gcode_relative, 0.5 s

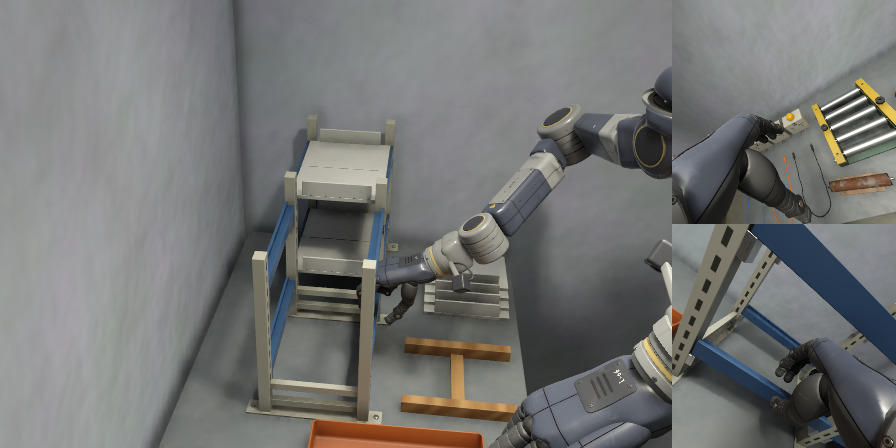R 512 -279 970, 29 -3 -96, 95 -13 29, 26, tips 15 26 124, 24 67 125, 6 67 125, -10 40 66, -22 39 60. L 434 402 1309, 0 0 -100, -100 0 0, 96, tips 15 12 123, 21 -106 124, 4 -106 125, -13 -107 122, -28 -104 102. Base. Camera 636 831 1812, -3 -86 -51, -100 3 1

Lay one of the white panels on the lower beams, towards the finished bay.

T1 G91 G1 X-62.5 Y-15.7 Z14.2 A0.1 B0.6 C14.2 S18.5
T1 M100 (thumb) 0.4 4.4 -0.5
T1 M100 (index) 0.0 -3.1 -0.5
T1 M100 (middle) 0.0 -3.6 -0.5
